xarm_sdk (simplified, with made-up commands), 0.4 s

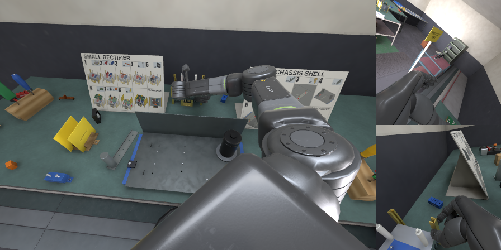R 483 -504 94, 51 -49 -71, -69 -72 0, 1, tips 15 33 125, 16 56 126, 6 44 74, -10 40 65, -21 39 59. L 428 415 581, 95 6 -30, 10 -99 10, 96, tips 15 12 123, 21 -106 124, 4 -106 125, -13 -107 122, -28 -104 102. Base. Head -39 53. Camera 38 -39 627, 48 -39 -79, -63 -78 0
right.set_servo_cartesian([482.8, -503.7, 94.4, -179.8, -44.9, -44.0])
right.set_gripper_position(12)
right.move_thumb(15.0, 33.4, 124.5)
right.move_index(16.0, 56.1, 125.6)
right.move_middle(6.2, 43.6, 73.8)
right.move_ring(-9.9, 40.2, 65.4)
right.move_little(-21.4, 39.1, 59.1)
left.set_servo_cartesian([428.3, 415.5, 580.7, 161.9, -71.4, 22.8])
left.set_gripper_position(850)
left.move_thumb(15.0, 12.0, 123.1)
left.move_index(21.1, -105.7, 124.2)
left.move_middle(3.9, -106.2, 125.3)
left.move_ring(-12.6, -106.9, 121.5)
left.move_little(-28.2, -104.4, 102.2)
base.move(0.0, 0.0, 0.0)
head.move(-38.9, 52.6)

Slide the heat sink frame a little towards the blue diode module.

right.set_servo_cartesian([481.2, -504.8, 94.3, -179.8, -44.9, -44.0])
right.set_gripper_position(0)
right.move_thumb(18.0, 59.4, 113.5)
right.move_index(21.0, 32.1, 113.6)
right.move_middle(6.3, 43.7, 68.6)
right.move_ring(-9.9, 40.2, 61.1)
right.move_little(-19.9, 39.2, 54.3)
left.set_servo_cartesian([428.5, 415.3, 580.8, 161.9, -71.4, 22.9])
left.move_thumb(15.0, 11.9, 123.1)
